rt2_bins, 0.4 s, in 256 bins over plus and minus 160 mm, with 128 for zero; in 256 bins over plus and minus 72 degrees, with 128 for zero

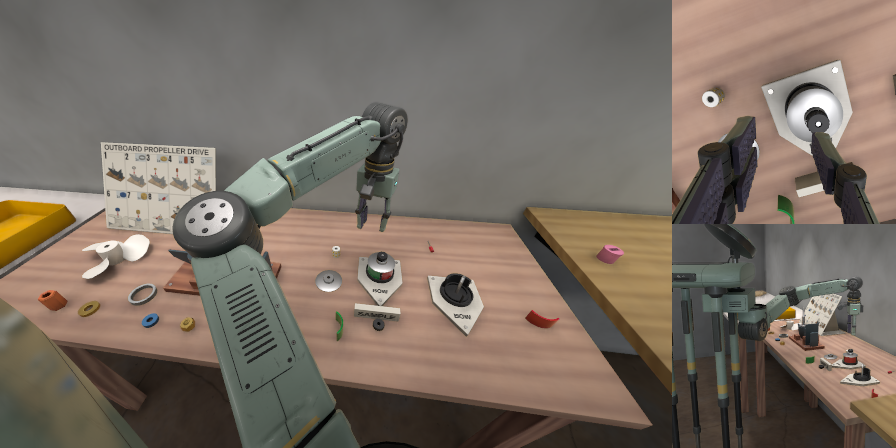R 713 219 175, 0 0 -100, 8 -100 0, 44. Base. Camera 230 44 561, 68 40 -61, 51 -86 0

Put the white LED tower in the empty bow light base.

0 127 195 84 127 128 130 162 128 128 128
